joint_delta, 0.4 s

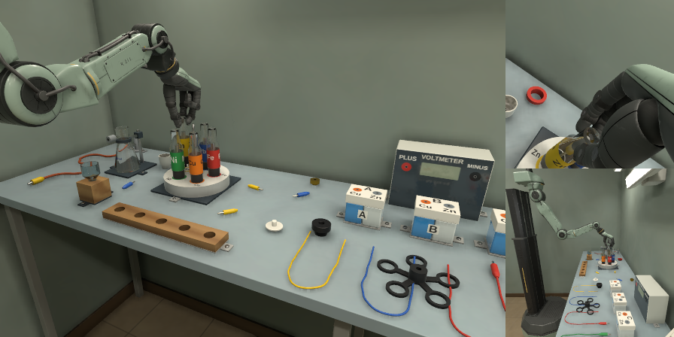R joints -9 23 87 0 -71 2, 729 128 199, 3 3 -100, 99 13 3, 15, tips 19 37 149, 31 70 150, 8 71 150, -13 52 68. Torso joints 787. Base. Camera 20 -583 427, 78 51 -37, 54 -84 -1

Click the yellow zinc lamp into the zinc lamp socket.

R501497501501504499485t505531488i497483494m499485493r500499500 B500500500
